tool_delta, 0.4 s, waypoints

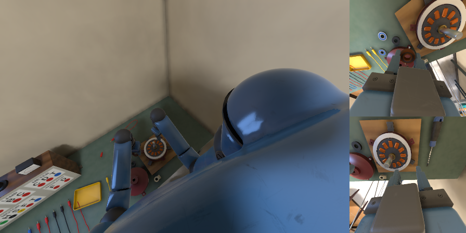R -82 755 371, 0 100 0, 65 0 76, 44. L -237 779 266, 0 100 0, 100 0 0, 39. Base. Camera 951, 0 83 56, 100 0 0

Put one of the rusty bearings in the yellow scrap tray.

R518440528501500500500 L441418528500500449491 B500500500
